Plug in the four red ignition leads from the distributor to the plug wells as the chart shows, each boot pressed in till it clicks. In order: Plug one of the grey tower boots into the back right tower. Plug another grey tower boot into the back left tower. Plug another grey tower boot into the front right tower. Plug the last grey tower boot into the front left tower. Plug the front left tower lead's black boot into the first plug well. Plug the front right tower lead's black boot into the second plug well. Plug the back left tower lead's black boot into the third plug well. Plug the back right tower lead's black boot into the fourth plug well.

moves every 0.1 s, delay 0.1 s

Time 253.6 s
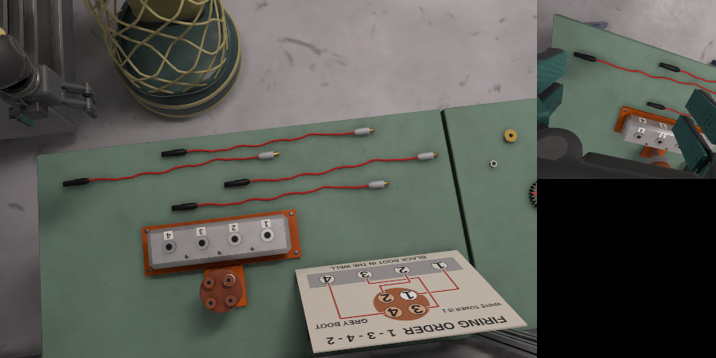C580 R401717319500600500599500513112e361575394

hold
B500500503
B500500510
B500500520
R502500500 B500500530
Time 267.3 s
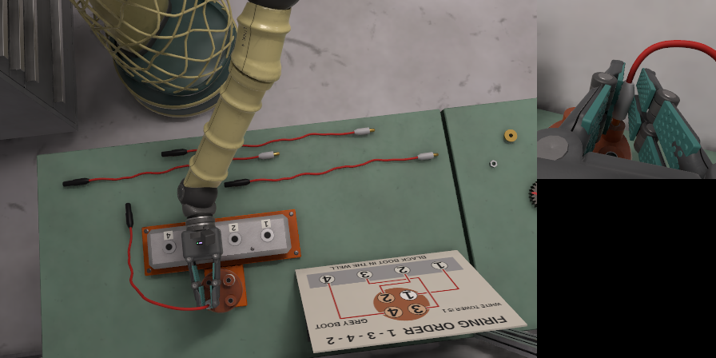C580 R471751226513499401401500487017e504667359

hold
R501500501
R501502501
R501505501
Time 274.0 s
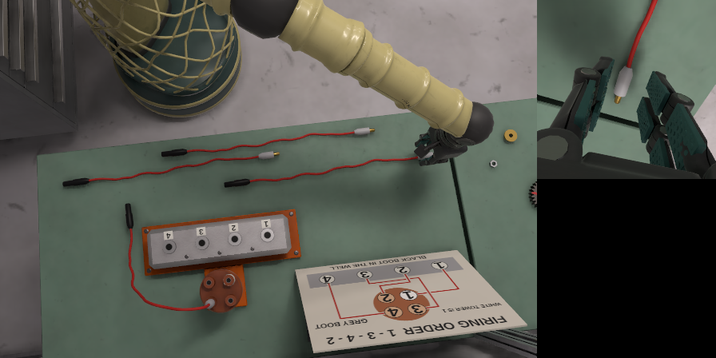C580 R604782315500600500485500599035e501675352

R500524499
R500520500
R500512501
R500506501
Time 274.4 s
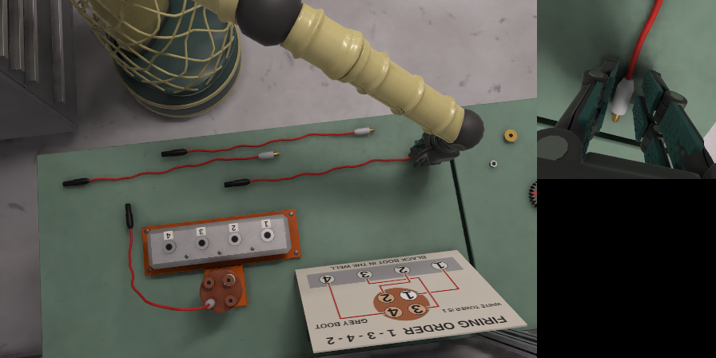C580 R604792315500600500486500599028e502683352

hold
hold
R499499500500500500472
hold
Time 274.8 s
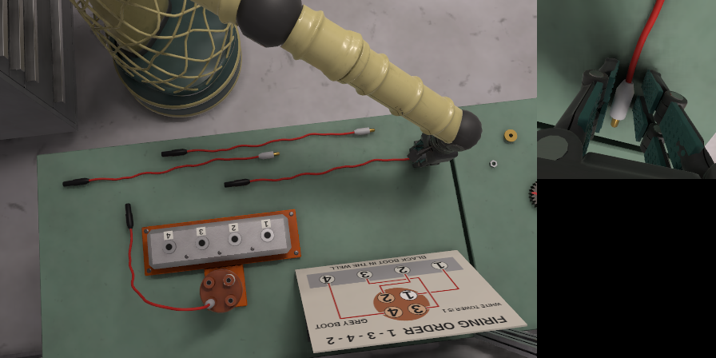C580 R604793315500600500486500599028e502685353

R501499501
hold
R500500500
hold
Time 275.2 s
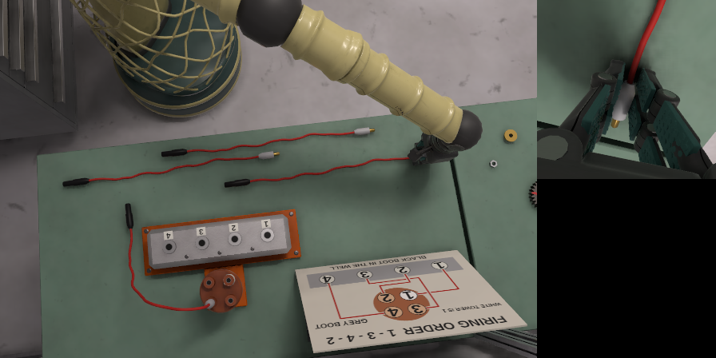C580 R605793315500600500486500599017e502685353

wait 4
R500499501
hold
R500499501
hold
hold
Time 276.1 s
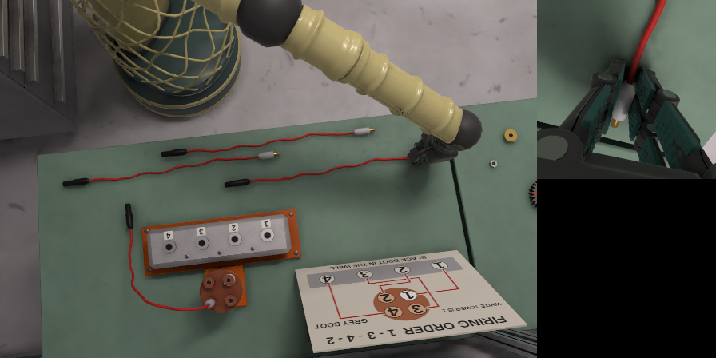C580 R604793315500600500486500599017e502685353

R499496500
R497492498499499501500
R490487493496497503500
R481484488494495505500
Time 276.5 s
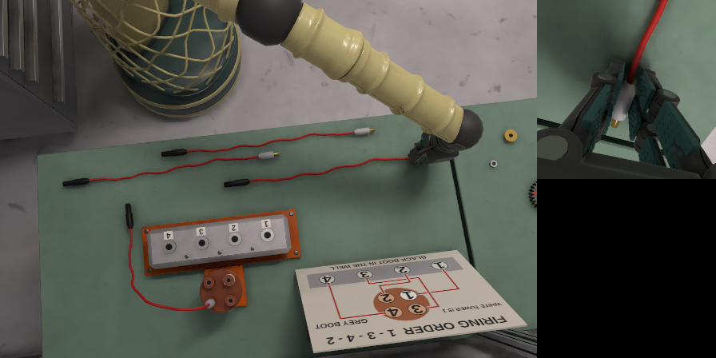C580 R603791314499600499485501599017e502683352

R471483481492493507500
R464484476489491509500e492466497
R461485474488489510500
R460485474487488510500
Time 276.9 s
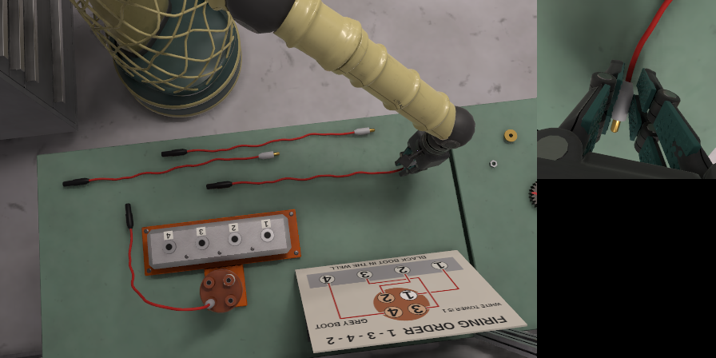C580 R590784305490598484472513595017e499669351

R459485473487489511500
R460484473487489511500
R460484473487489511500
R459485473487489510500
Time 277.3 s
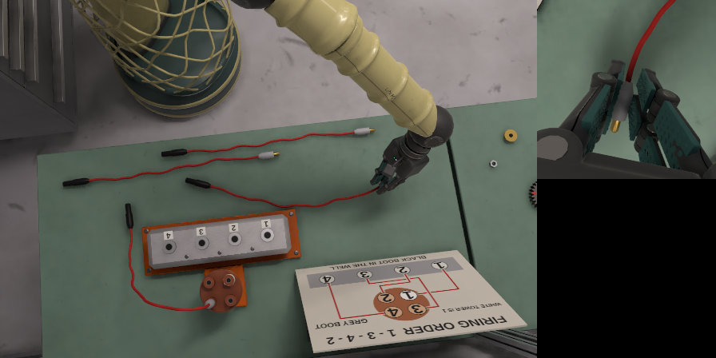C580 R573778293481591463454525585017e497655353

R460485473487489510500e498476513
R460484474487489511500e500480514
R460484474487489511500
R460485473487489510500
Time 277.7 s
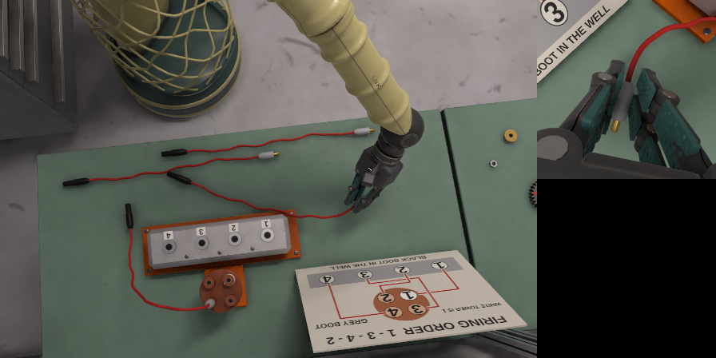C580 R555772281476579443436531571017e496644358

R460485473486489510500
R460484474486489511500
R461484474487489511500e512498527
R461484474487489510500e514503528
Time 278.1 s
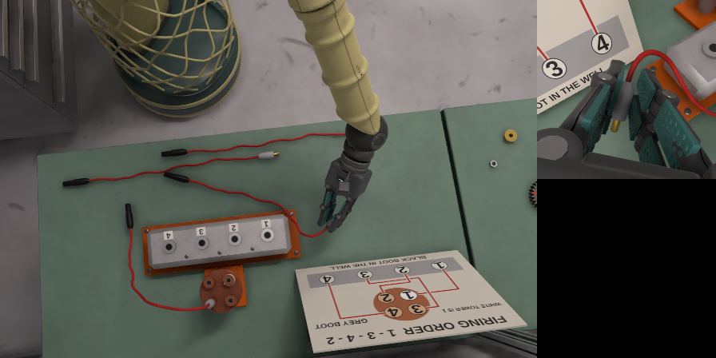C580 R538765269477562425421533552017e499638369

R461485474487489510500e518510531
R462485475487489510500e522519533
R463485475487489510500e522526531
R462484474486488510500e520530525
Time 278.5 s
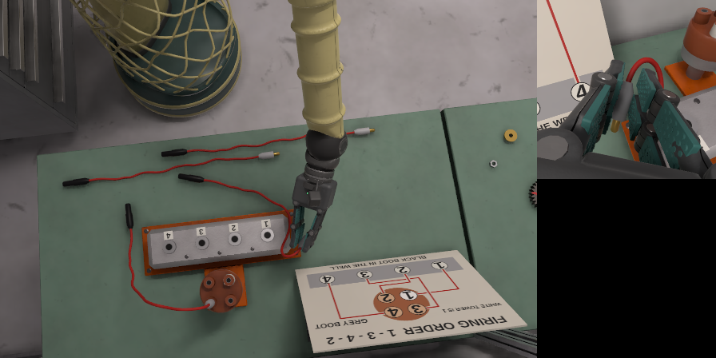C580 R521759257483544412410529532017e505641381

R460485474486489511500e513527510
R460485474486489510500e498510483
R462486474487488510500e491503471
R461486473487488510500
